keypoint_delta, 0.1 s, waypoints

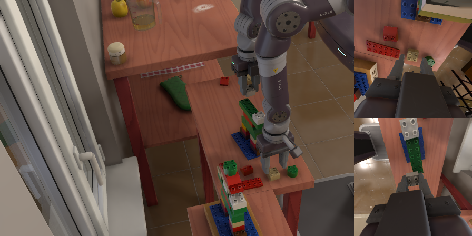R 129 814 1044, 0 100 0, -96 0 -29, 30. L 175 949 837, 0 100 0, 96 0 29, 45. Base. Camera 1759, -8 65 75, 99 12 0

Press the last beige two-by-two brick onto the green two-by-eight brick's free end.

R501500457473500491531500507 L500499500500501500500500499 B500500500
